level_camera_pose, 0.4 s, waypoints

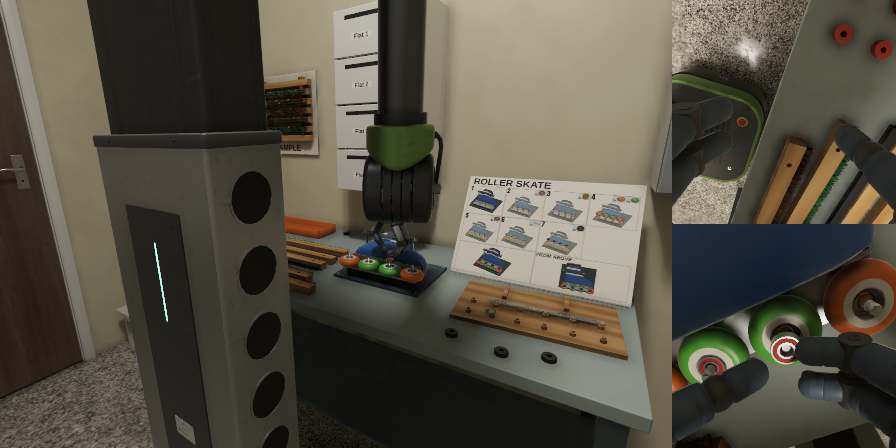R 133 333 912, 1 100 -4, 60 -4 -80, 15, tips 0 -17 128, 12 15 130, -12 15 130. L -423 261 1060, 0 100 0, 36 0 93, 65, tips 0 42 146, 12 -40 147, -12 -41 146. Base. Camera 426, -1 26 97, 100 3 0
R533583478501600496560496420015t500500500i500500500m500500500 L394565515500600500536500593065t500500500i500500500m500500500 B500500500

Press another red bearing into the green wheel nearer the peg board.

R533582479506600492559490420017t500500501i500502500m500501500 Lt500500499
